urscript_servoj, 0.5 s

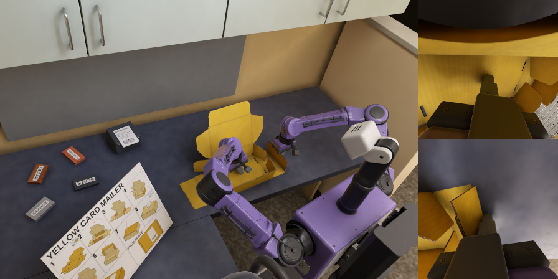R joints 125 44 51 111 -47 -80 83, 466 -176 12, 0 4 -100, -9 -99 -4, 0. L joints 120 27 51 97 -27 -57 50, 499 30 16, -5 -42 -91, -13 -90 42, 0. Torso joints 537. Base. Camera -154 815 1188, 53 -47 -71, -57 -81 11
servoj([2.1747, 0.7735, 0.8954, 1.9453, -0.8163, -1.4033, 1.4494]) # right
rq_move(255) # right
servoj([2.0924, 0.4637, 0.8988, 1.6882, -0.4682, -0.9918, 0.8717]) # left
rq_move(255) # left
set_torso([0.537])
set_base([0.000, 0.000, 0.0000])

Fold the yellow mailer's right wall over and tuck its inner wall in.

servoj([2.1758, 0.7052, 0.8900, 1.9208, -0.8054, -1.4199, 1.4858]) # right
servoj([2.0713, 0.4549, 0.8979, 1.6792, -0.4715, -0.9808, 0.8633]) # left
rq_move(254) # left
set_torso([0.536])
set_base([0.000, 0.000, -0.0007])
